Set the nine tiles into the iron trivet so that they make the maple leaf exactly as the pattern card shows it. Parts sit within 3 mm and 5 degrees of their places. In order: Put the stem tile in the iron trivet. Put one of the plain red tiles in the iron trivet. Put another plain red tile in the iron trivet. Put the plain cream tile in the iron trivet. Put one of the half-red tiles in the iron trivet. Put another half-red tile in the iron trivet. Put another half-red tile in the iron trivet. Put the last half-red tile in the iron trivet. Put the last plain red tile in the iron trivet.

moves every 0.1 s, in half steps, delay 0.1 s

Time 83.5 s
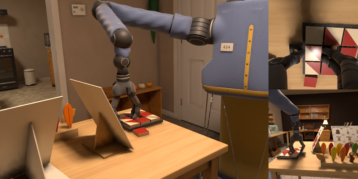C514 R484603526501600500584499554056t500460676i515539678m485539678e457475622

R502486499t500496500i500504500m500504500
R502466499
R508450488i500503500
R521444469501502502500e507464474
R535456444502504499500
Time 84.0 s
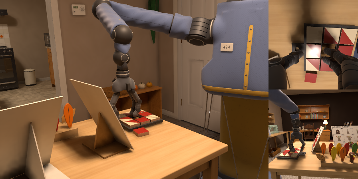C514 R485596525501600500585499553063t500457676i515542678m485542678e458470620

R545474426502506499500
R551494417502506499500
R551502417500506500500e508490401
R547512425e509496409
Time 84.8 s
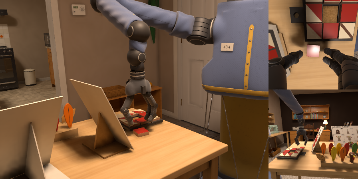C514 R501598498500600501589499546063t500457676i515542678m485542678e461467587

hold
hold
hold
R503506501499502498500
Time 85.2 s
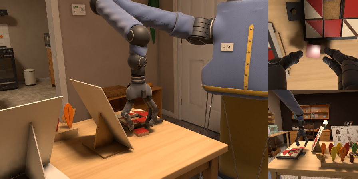C514 R501600498500600501589499546063t500457676i515542678m485542678e460468587

R503514501
R503522501
R503524501t500504500i500496500m500496500
R503518501t500511500i500489500m500489500
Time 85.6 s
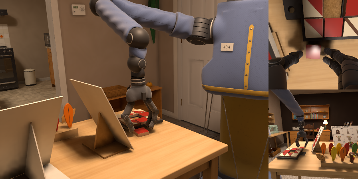C514 R501604498502600500589498545063t500457676i515542678m485542678e460472586

R503510501t500506499i500495499m500495499e499506498
Rt500502500i500498500m500498500
Rt500504500i500497500m500497500
Rt500515497i500488498m500489498
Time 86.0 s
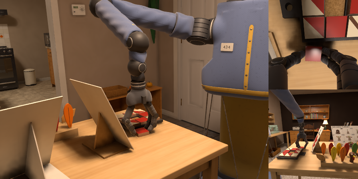C514 R501606498501600500589499545051t500463676i515536678m485537678e460472586

Rt500525493i500480496m500481496
Rt500527491i500479494m500479495
Ri500478494m500479495
R503496501t500525492i500480495m500480495
R503478501t500524492i500481495m500481495
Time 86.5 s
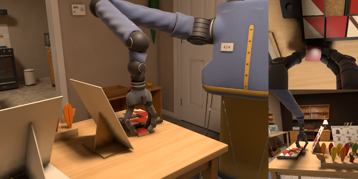C514 R501606498501600500589499545046t500466676i515534678m485534678e460472586

R503456503t500523492m500482495
R501438519500498500500t500522493i500482495m500483496
R496434542501496502500e500470558
R494450575500494500500e496480587
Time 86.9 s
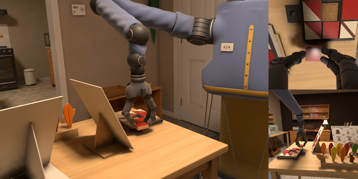C514 R501595502501600500589499546046t500466676i515534678m485534678e460467594

R489470598500494500500e493496607
R486488612500494500500
R486496612502494499500
R490508595503494501500
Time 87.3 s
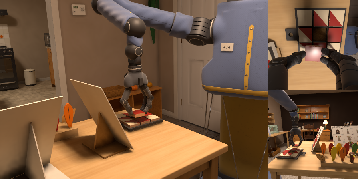C514 R497592527501600499586499551046t500466676i515534678m485534678e458468618

R494514575503494501500
R498522541503494501500
R499524515503494501500e496514508
R502516499e497504492
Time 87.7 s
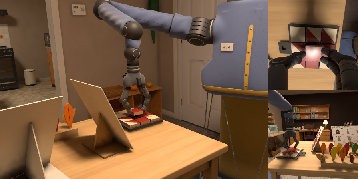C514 R496597534501600500584499554046t500466676i515534678m485534678e457473627

R502504499
hold
hold
R503500501
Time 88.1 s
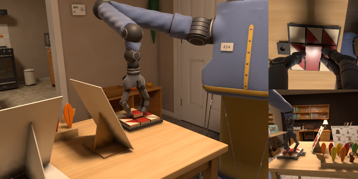C514 R496597534501600501584499554046t500466676i515534678m485534678e457473627

R502504499
R502508499
R502508499
R503504501
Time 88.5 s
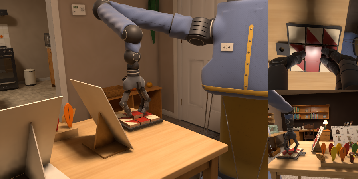C514 R496600534501600501584499554046t500466676i515534678m485534678e457474626

hold
hold
R502498499
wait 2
R502500499t500516496i500487497m500487497
Rt500505499i500495499m500496499
Rt500499500i500501500m500501500
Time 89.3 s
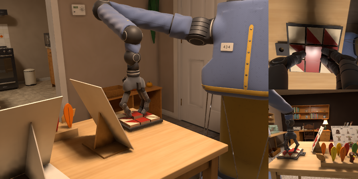C514 R496600534500600500584500554046t500466676i515534678m485534678e457474626

Rt500498500i500502500m500502500
Rt500497500i500503500m500503500
Rt500496500i500503500m500503500
Rt500496500
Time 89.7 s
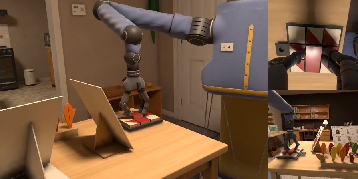C514 R496600534500600500584500554051t500464676i515537678m485537678e457474626

Rt500496500i500503500
Rt500497500
Rt500497501m500501500
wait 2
R503478501t500496501i500501500m500501500
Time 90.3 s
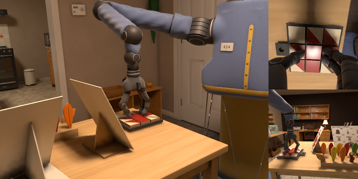C514 R496600534500600500584500554057t500460676i515540678m485539678e457474626

R503454501t500492500i500504500m500504500
R504428499t500487500i500512500m500512500e510470526
R504414500t500481500i500519500m500520500e514464527
R504408499495500504500t500479500i500523500m500523500e517464534
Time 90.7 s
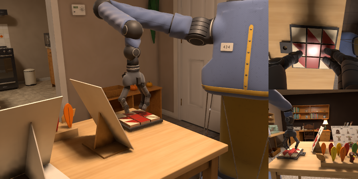C514 R496590534500600500584500554074t500450677i515547678m485546678e459468630

R503410501493500509500
R503410503490500514500
R504408500490502514500
R504414500490500514500i500501500e519470534
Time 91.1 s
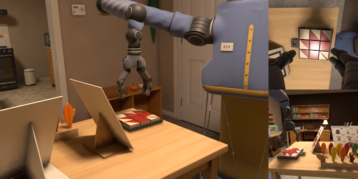C514 R496571534493600493584509554111t500432677i515566678m485566678e463462638

R504422500490500514500m500501500e518472532
R504442500492500514500e513478525
R504460500492500512500e513482523
R503480501e510488516
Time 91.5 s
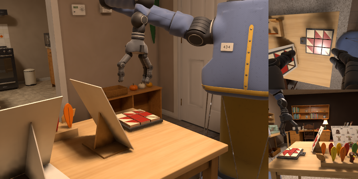C514 R496556534483597486582522553112t500432677i515567678m485566678e466455642

R503490501
hold
hold
hold
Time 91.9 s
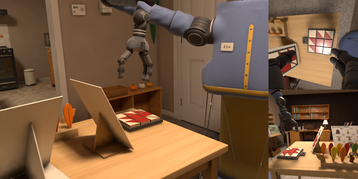C514 R496555534482597485582523553112t500432677i515567678m485566678e467454643

hold
hold
hold
hold
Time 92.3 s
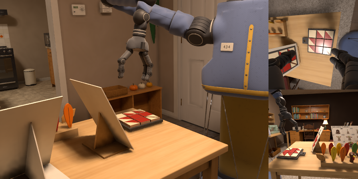C514 R496555535482597485582523553112t500432677i515567678m485566678e467454643

hold
hold
hold
hold
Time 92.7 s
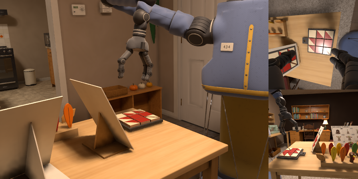C514 R496555534482597485582523553112t500432677i515567678m485566678e467454643

done
